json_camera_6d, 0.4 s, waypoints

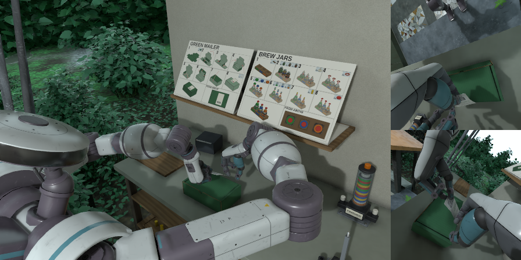R 160 190 1310, 6 88 46, -73 -27 62, 12, tips 22 35 153, 23 81 155, 9 54 93. L 58 181 1303, 60 14 79, -3 -98 19, 0, tips 22 -51 153, 25 -66 155, 9 -56 78. Camera 918, -7 -88 -46
{"right": {"position": [0.160, 0.190, 1.310], "rotation": [-0.677, 0.379, -0.631, -0.733, -0.272, 0.623], "gripper": 0.012, "thumb": [0.022, 0.035, 0.153], "index": [0.023, 0.081, 0.155], "middle": [0.009, 0.054, 0.093]}, "left": {"position": [0.058, 0.181, 1.303], "rotation": [-0.801, 0.140, 0.582, -0.031, -0.981, 0.193], "gripper": 0.000, "thumb": [0.022, -0.051, 0.153], "index": [0.025, -0.066, 0.155], "middle": [0.009, -0.056, 0.078]}}

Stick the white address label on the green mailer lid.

{"right": {"position": [0.126, 0.186, 1.345], "rotation": [-0.670, 0.382, -0.636, -0.739, -0.270, 0.617], "gripper": 0.012, "thumb": [0.022, 0.036, 0.153], "index": [0.023, 0.081, 0.155], "middle": [0.009, 0.054, 0.093]}, "left": {"position": [0.056, 0.200, 1.306], "rotation": [-0.801, 0.140, 0.582, -0.031, -0.981, 0.192], "gripper": 0.000, "thumb": [0.023, -0.057, 0.151], "index": [0.026, -0.060, 0.152], "middle": [0.009, -0.055, 0.078]}}
